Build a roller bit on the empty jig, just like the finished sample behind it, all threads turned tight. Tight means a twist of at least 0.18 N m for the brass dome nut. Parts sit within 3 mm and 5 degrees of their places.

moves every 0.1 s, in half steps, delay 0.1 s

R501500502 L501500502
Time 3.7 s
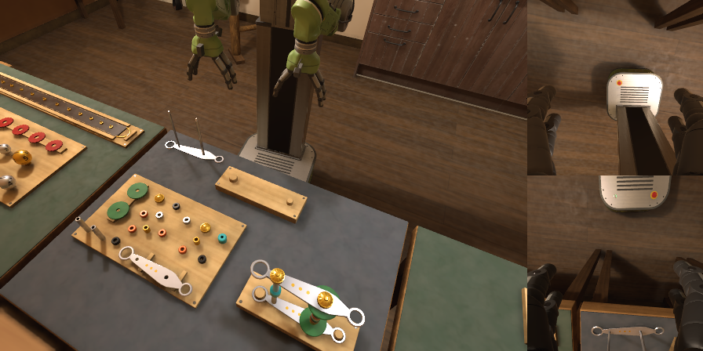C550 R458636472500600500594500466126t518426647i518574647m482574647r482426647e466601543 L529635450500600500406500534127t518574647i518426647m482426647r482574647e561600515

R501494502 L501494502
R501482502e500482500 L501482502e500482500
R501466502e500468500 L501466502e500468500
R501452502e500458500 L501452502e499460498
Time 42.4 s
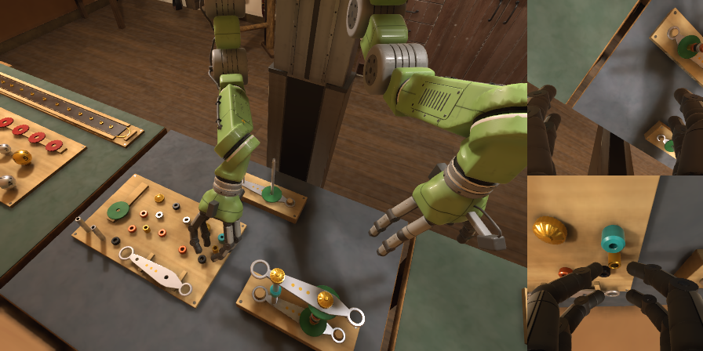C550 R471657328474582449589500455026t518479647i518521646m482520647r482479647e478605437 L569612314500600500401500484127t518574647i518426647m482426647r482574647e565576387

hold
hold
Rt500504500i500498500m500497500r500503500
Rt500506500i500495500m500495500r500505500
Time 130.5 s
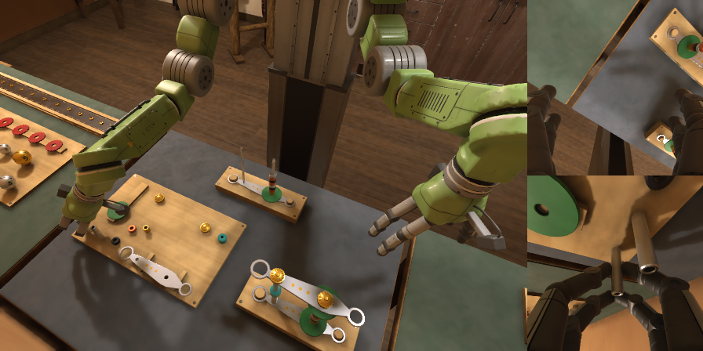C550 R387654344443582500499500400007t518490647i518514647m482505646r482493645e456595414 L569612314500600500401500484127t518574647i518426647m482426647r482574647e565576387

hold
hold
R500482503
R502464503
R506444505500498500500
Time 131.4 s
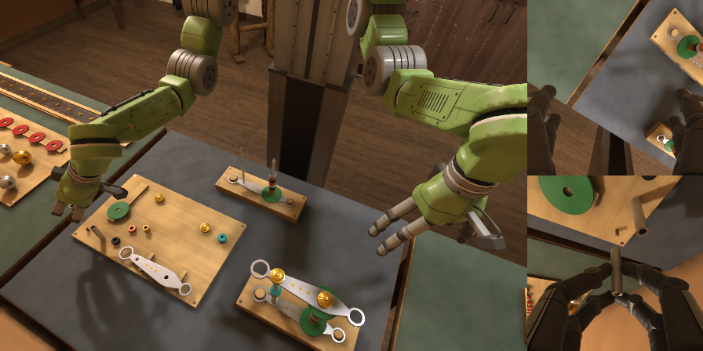C550 R392639346443582496506499400007t518491647i518513647m482505646r482493645e458598419 L569612314500600500401500484127t518574647i518426647m482426647r482574647e565576387

R574434529501474502500
R577436529500472500500
R579440528502470499500
R580444530502470499500
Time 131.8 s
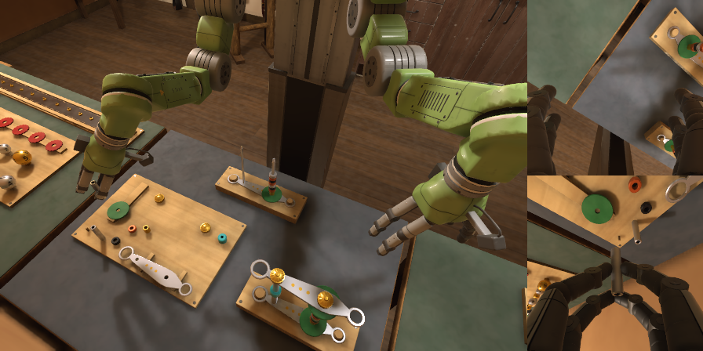C550 R408625351444582484526499403007t518491647i518513647m482505646r482493645e466602429 L569612314500600500401500484127t518574647i518426647m482426647r482574647e565576387

R583448530502470499500
R587456532502470499500
R591462534501470502500
R595472536501470502500
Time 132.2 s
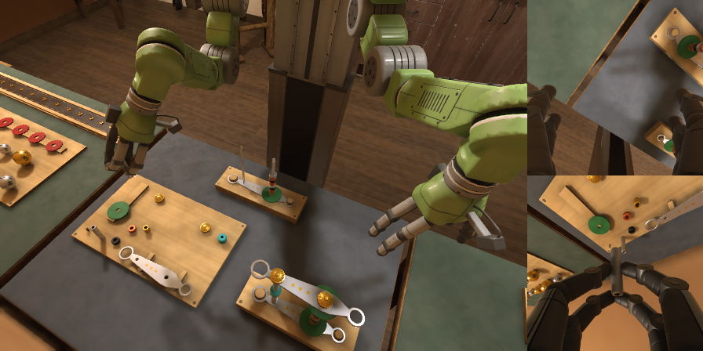C550 R426614357450582473547500412007t518491647i518513647m482505646r482493645e471603439 L569612314500600500401500484127t518574647i518426647m482426647r482574647e565576387

R595482536502470499500
R595490536502472499500
R598498536502472499500
R598502536500472500500
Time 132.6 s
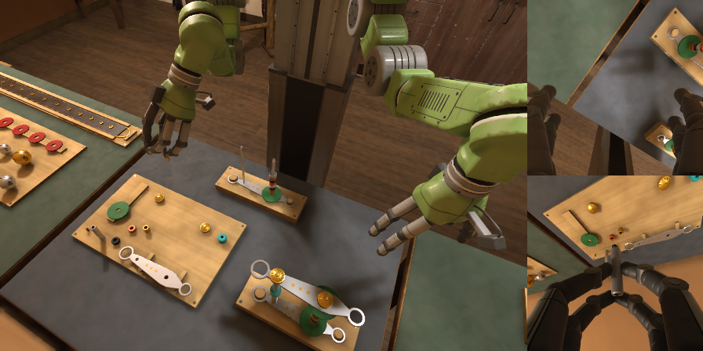C550 R447609364456582462565500424007t518491647i518513647m482505646r482493645e475603450 L569612314500600500401500484127t518574647i518426647m482426647r482574647e565576387

R598504536499470498500
R596504538500470497500
R595504536502472499500
R584504532502476499500
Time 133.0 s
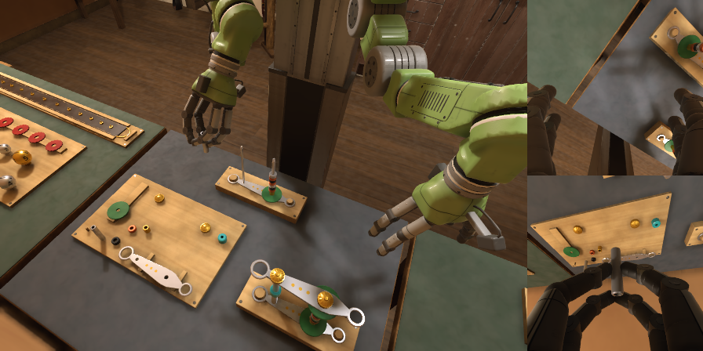C550 R471610373466582453581500442007t518491647i518513647m482505646r482493645e474604463 L569612314500600500401500484127t518574647i518426647m482426647r482574647e565576387

R570504527502478499500
R550502520500484500500
R530502513500490500500
R513502508
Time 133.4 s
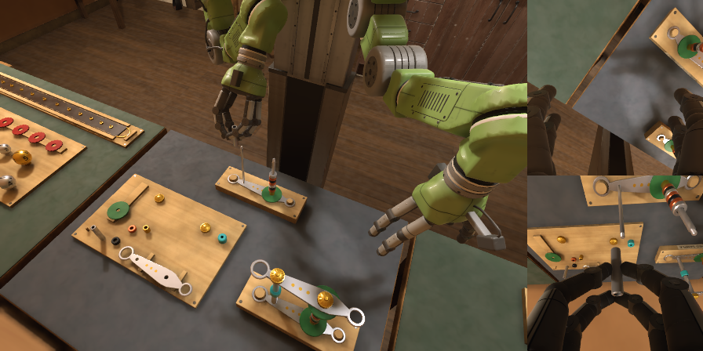C550 R483610377472582449588501453007t518491647i518513647m482505646r482493645e472603465 L569612314500600500401500484127t518574647i518426647m482426647r482574647e565576386

R505500504
hold
hold
R502508503
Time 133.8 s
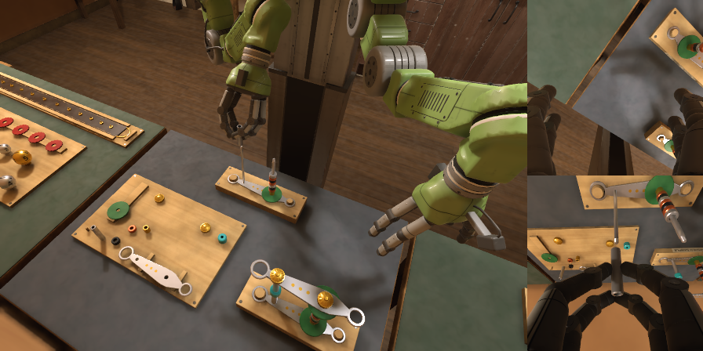C550 R485611377473582449589501455007t518491647i518513647m482505646r482493645e471603465 L569612314500600500401500484127t518574647i518426647m482426647r482574647e565576386

R504518505
R504528505499500498500
R502538503
R500560503
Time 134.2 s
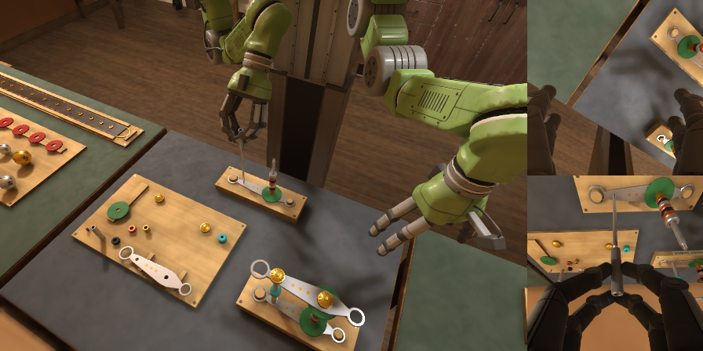C550 R486615378474582449589500455007t518491647i518513647m482505646r482493645e470604466 L569612314500600500401500484127t518574647i518426647m482426647r482574647e565576386

R500580503
R500594503
R501596502
R501588502
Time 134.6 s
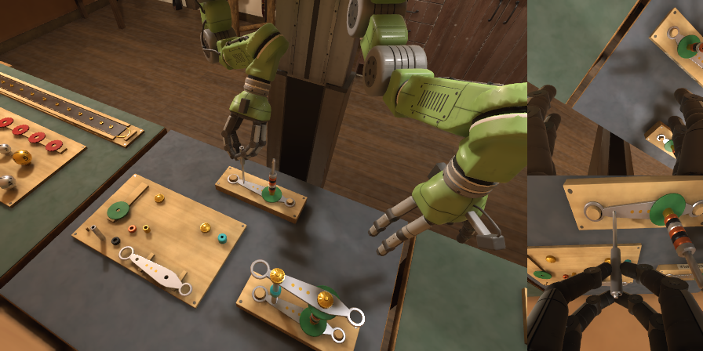C550 R486631378474582449589500454007t518490647i518513647m482505646r482493645e467606473 L569612314500600500401500484127t518574647i518426647m482426647r482574647e565576386

R500572503
R500550503
R501530502t500508497i500489495m500491496r500509496
R501514502t500503499i500496499m500497499r500503499
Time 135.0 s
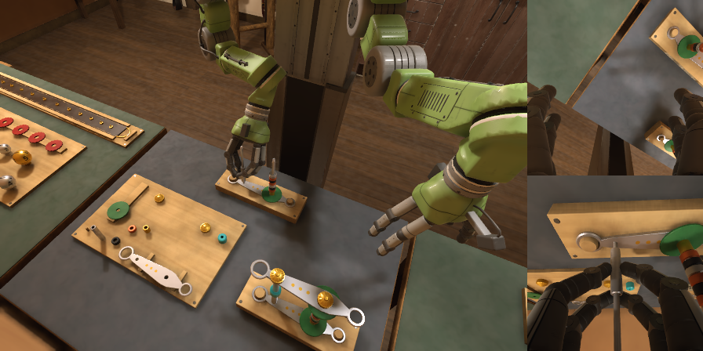C550 R486647378474582449589500454007t518490647i518513647m482505646r482493645e465607476 L569612314500600500401500484127t518574647i518426647m482426647r482574647e565576387

Rt500499500i500501500m500501500r500499500
Ri500502500m500501500r500499500
Rt500499500i500502500m500502500r500498500
Rt500498500i500502500m500502500r500498500
Rt500495499i500505500m500507500r500494500
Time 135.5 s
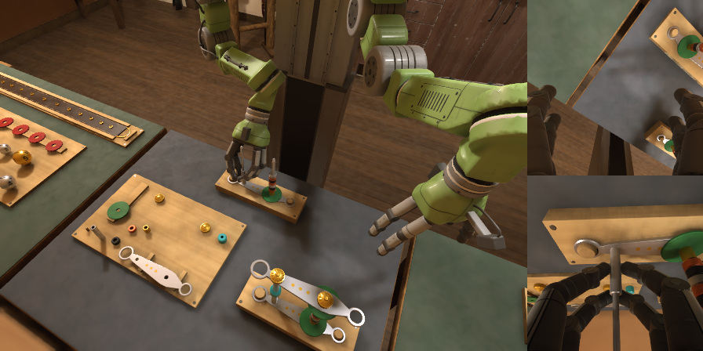C550 R486649378474582449589500455011t518488647i518514647m482507646r482491646e465607476 L569612314500600500401500484127t518574647i518426647m482426647r482574647e565576386

Rt500491499i500507500m500512500r500490500
Rt500494499i500505499
Ri500502500
Rr500497501
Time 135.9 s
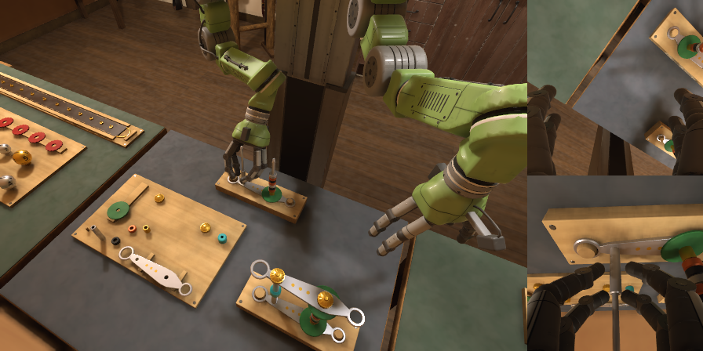C550 R486649378474582449589500455025t518480646i518520646m482517646r482483646e465607476 L569612314500600500401500484127t518574647i518426647m482426647r482574647e565576386

Rm500502500
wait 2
R496486495500502500500t500495500i500504500m500505500r500495500
R495468486500504500500
R492444473500508500500
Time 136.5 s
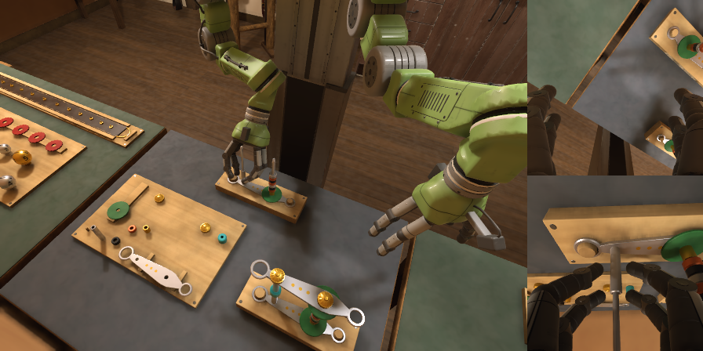C550 R486648377474582449589500454026t518479646i518521647m482521646r482480647e465607476 L569612314500600500401500484127t518574647i518426647m482426647r482574647e565576386

R489426463500510500500
R488416454500512500500
R486414448501512502500
R483416445501514502500
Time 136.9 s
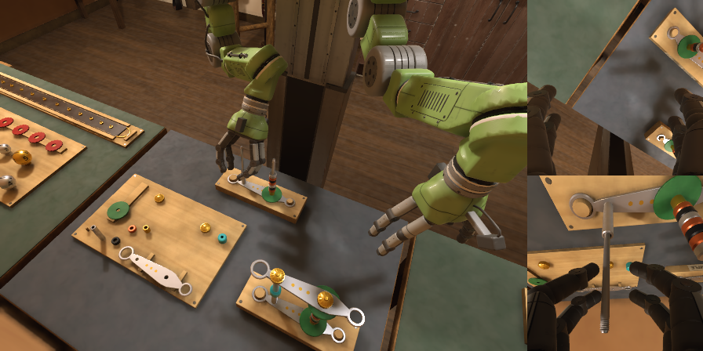C550 R484633369471582451586499448033t518475646i518524647m482524646r482476647e471608466 L569612314500600500401500484127t518574647i518426647m482426647r482574647e565576387

R483424440498514501500
R483444440498512501500
R483466440500510500500
R483504445500512500500
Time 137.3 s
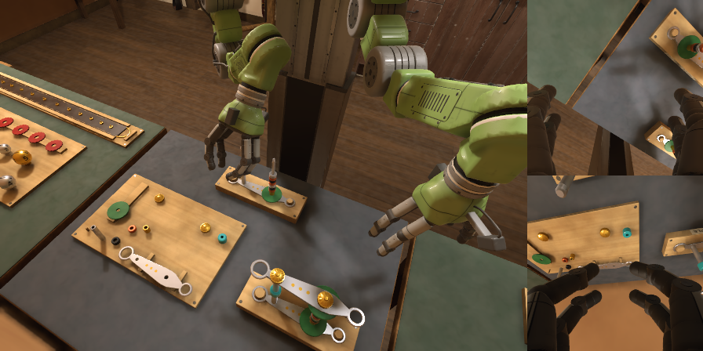C550 R479617354465582454580500439033t518475646i518524647m482524646r482476647e480605444 L569612314500600500401500484127t518574647i518426647m482426647r482574647e565576387

R483540448498512501500
R486570455498512501500
R488586461497512500500
R490594470499512498500
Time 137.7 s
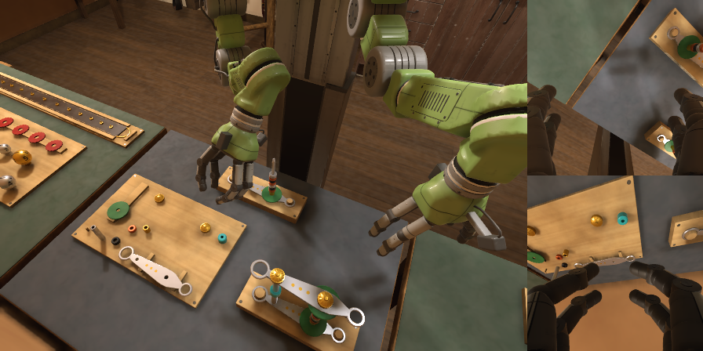C550 R476625344461582458574501433033t518475646i518524647m482524646r482475647e481605438 L569612314500600500401500484127t518574647i518426647m482426647r482574647e565576387

R492596476499512498500
R493588480497510500500
R495574486497508500500
R497552492499506498500
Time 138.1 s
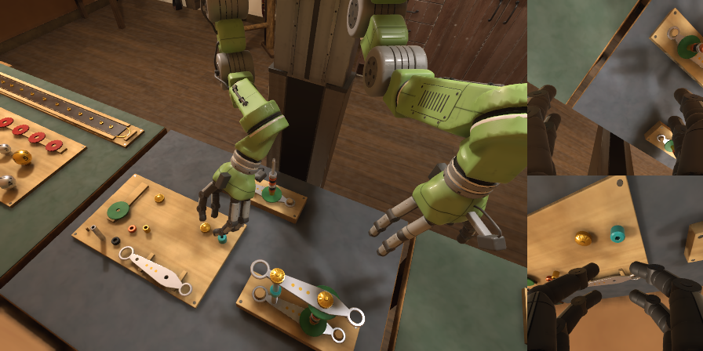C550 R474645337457582461568501427033t518475646i518524647m482524646r482475647e481606435 L569612314500600500401500484127t518574647i518426647m482426647r482574647e565576387

R499532498
R500514500
hold
hold
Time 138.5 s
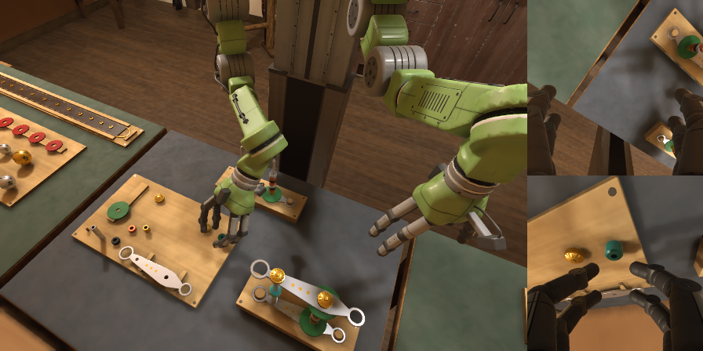C550 R474653336457582462566500425033t518475646i518524647m482524646r482475647e482606434 L569612314500600500401500484127t518574647i518426647m482426647r482574647e565576387

hold
hold
R498510504
R498524507
R498526507
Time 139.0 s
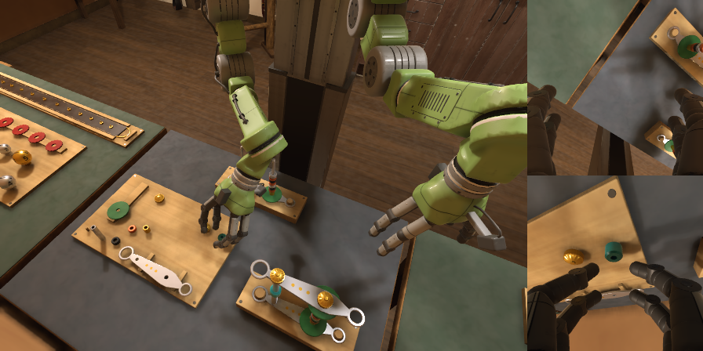C550 R474654336457582462566500425033t518475646i518524647m482524646r482475647e481606434 L569612314500600500401500484127t518574647i518426647m482426647r482574647e565576387

R498520504
R498512504
hold
hold
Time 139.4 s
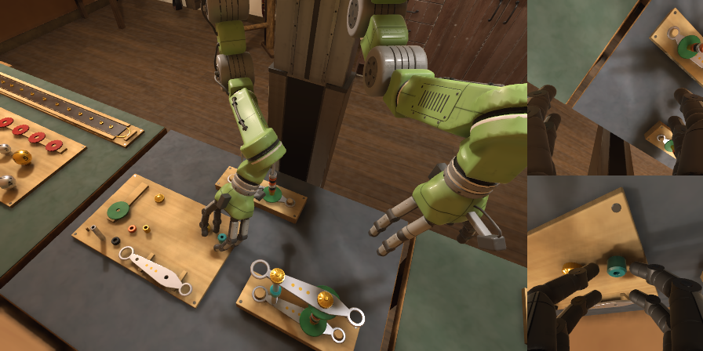C550 R473658336457582462566500425033t518475646i518524647m482524646r482475647e481607435 L569612314500600500401500484127t518574647i518426647m482426647r482574647e565576387

Rt500502500i500497500m500498500r500503500
Rt500504500i500495500m500496500r500505500
Ri500495500r500505500
Rt500504501i500495500m500496501r500506500
Rt500504501i500495500m500496501r500505500
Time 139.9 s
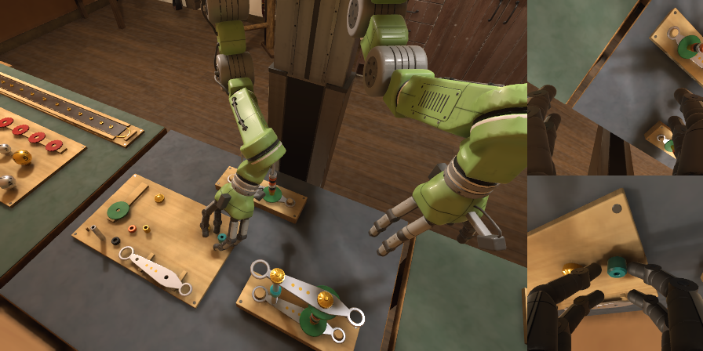C550 R473658337457582462566500425026t518478646i518520647m482522646r482479647e481607435 L569612314500600500401500484127t518574647i518426647m482426647r482574647e565576387

Rt500505500i500495500m500495500r500506500
Rt500506500i500495500m500494500r500506500
Rt500501500i500499500m500494500r500506500
Rm500494500r500506500
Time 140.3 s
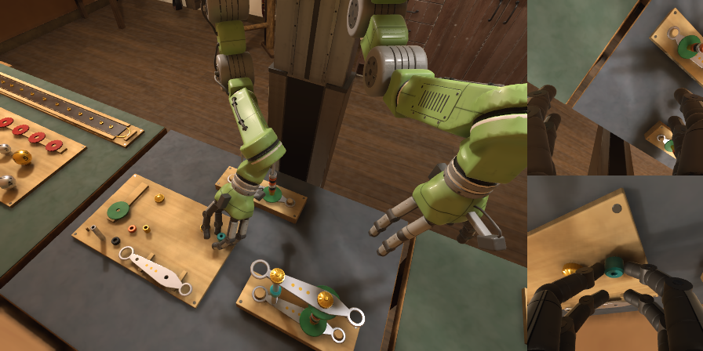C550 R473658337457582462566500425019t518482647i518517647m482517647r482486647e481607435 L569612314500600500401500484127t518574647i518426647m482426647r482574647e565576387

Rm500494500r500506500
Rm500494500r500506500
Rm500494499r500505499
Rt500503499i500497499m500496499r500502499
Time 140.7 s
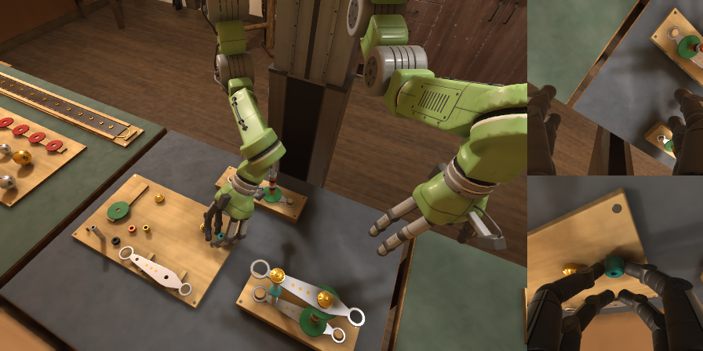C550 R473658337457582462566500425020t518482647i518517647m482510647r482492647e481607435 L569612314500600500401500484127t518574647i518426647m482426647r482574647e565576387

Rt500506498i500492497m500495497r500505497
Rt500510496i500487495m500490495r500510495
Rt500511496i500484494m500488494r500513494
hold
hold
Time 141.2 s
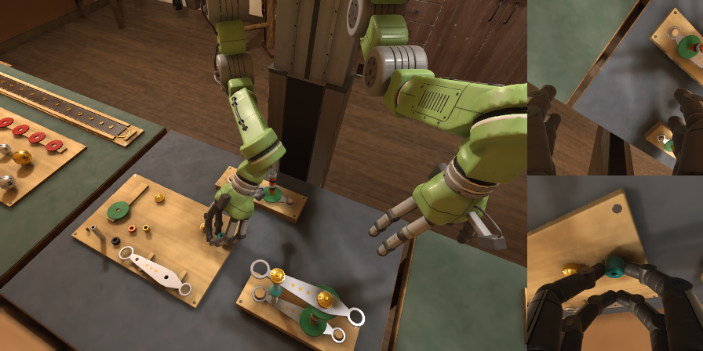C550 R473658337457582462566500425017t518484647i518516647m482507646r482495646e481607435 L569612314500600500401500484127t518574647i518426647m482426647r482574647e565576387

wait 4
R498482504
R499460506
R503434518500494500500
R508414531500488500500
